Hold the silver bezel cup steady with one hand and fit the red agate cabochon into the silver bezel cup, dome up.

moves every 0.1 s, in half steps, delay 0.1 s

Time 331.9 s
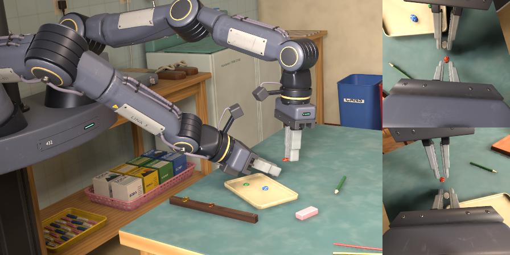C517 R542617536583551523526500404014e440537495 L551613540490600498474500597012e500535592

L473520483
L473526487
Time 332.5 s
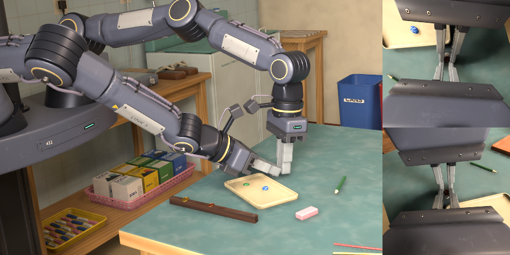C517 R542617536583551523526500404014e440537495 L545619537490600498474500597012e499535592

hold
hold
L498498501500500500510
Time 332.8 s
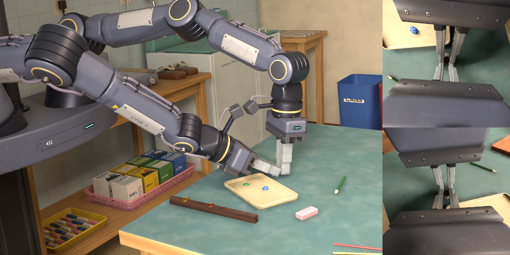C517 R542617536583551523526500404014e440537495 L545619537490600498474500597012e499535592

L498498501500500500506
hold
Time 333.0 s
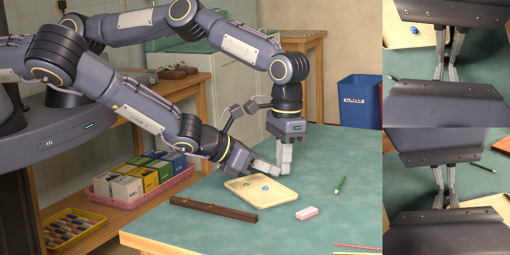C517 R542617536583551523526500404014e440537495 L545619537490600498474500597012e499535592

hold
hold
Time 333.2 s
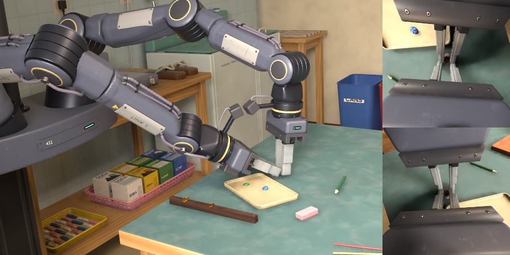C517 R542617536583551523526500404014e440537495 L545619537490600498474500597018e499535592

L503498503
L507498506
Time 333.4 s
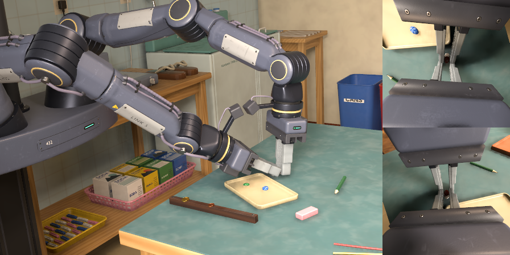C517 R542617536583551523526500404014e440537495 L546619537490600498474500597018e499536592

L505500513
L500498522
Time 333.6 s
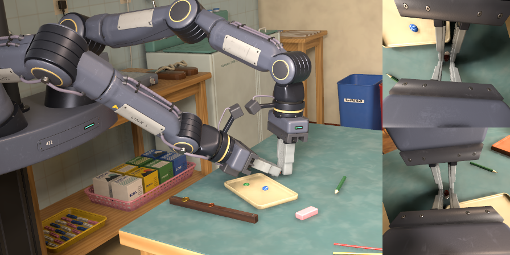C517 R542617536583551523526500404014e440537495 L547619538490599498474500597018e500536592

L498498520
L496498512
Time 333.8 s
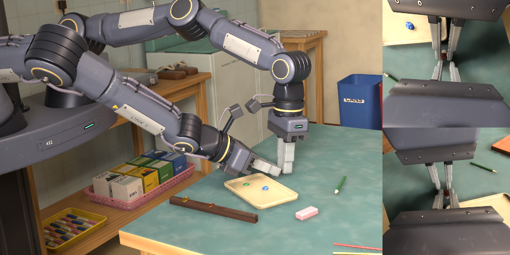C517 R542617536583551523526500404014e440537495 L547619540490600498474500597018e500535593

L496498506
hold
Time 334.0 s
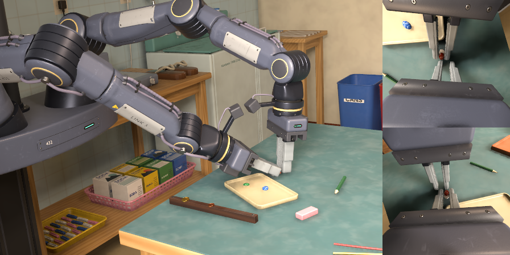C517 R542617536583551523526500404014e440537495 L547619541490600498474500597018e501533595

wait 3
L496498500
L493498499
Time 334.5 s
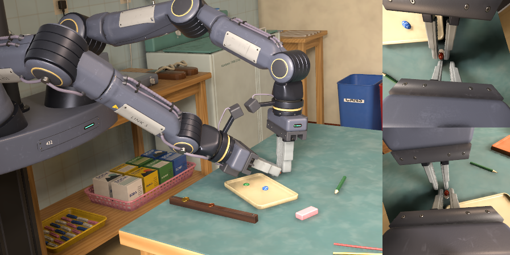C517 R542617536583551523526500404014e440537495 L547619541490600498474500597018e501533595

L491498499
L491498499
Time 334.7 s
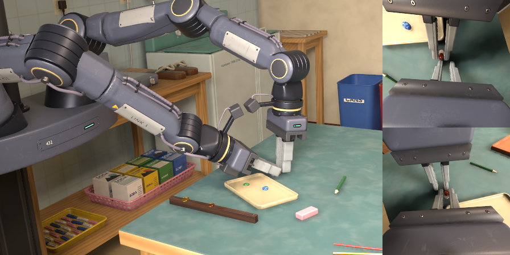C517 R542617536583551523526500404014e440537495 L546619540490600498474500597018e500533595

L491498499
L491498499
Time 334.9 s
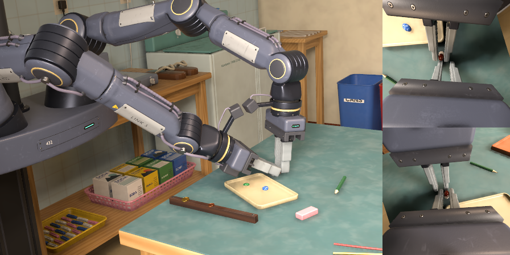C517 R542617536583551523526500404014e440537495 L545619540490600498474500597018e500532595

L491498499
hold
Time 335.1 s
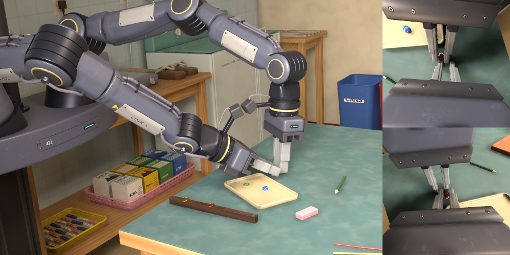C517 R542617536583551523526500404014e440537495 L544619540490600498474500597018e500532595

L496498500
hold
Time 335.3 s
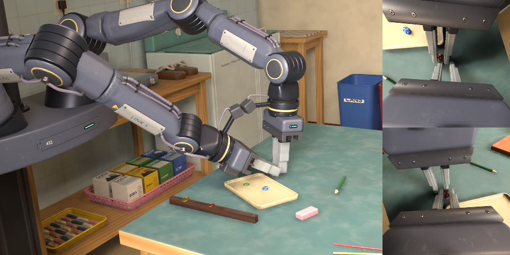C517 R542617536583551523526500404014e440537495 L544619540491600498474500597018e500531595

hold
L496496502
L498492501
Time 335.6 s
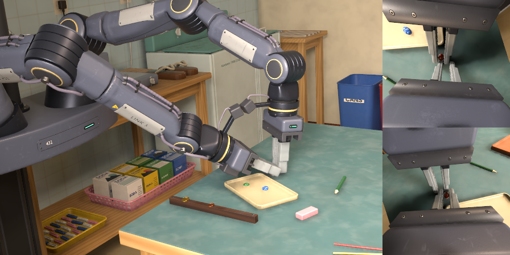C517 R542617536583551523526500404014e440537495 L544619540491600498474500597018e500531595

L498490501
L496492500
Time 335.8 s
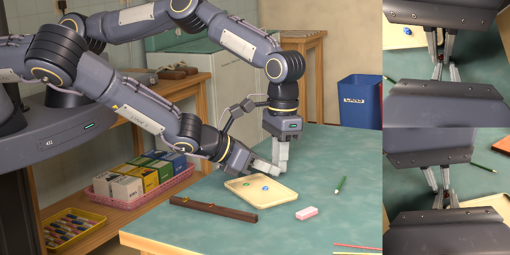C517 R542617536583551523526500404014e440537495 L544618540490600498474500597018e500530596

L491498499
L491502499
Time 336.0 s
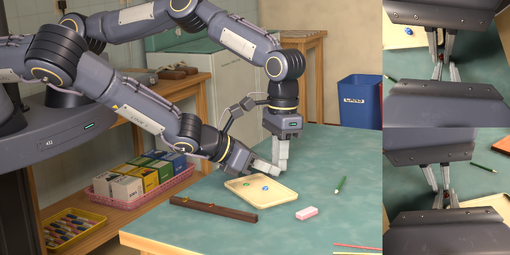C517 R542617536583551523526500404014e440537495 L544618540490600498474500597018e500530596

L494504500
L494504502
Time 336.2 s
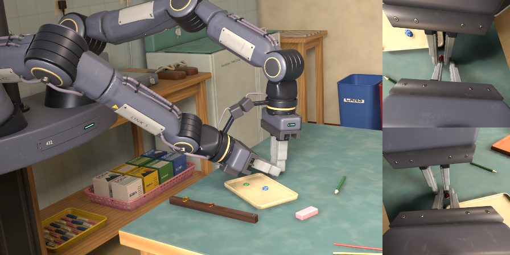C517 R542617536583551523526500404014e440537495 L543618540490600498474500597018e500530596

L494504502
R498498501 L498498501
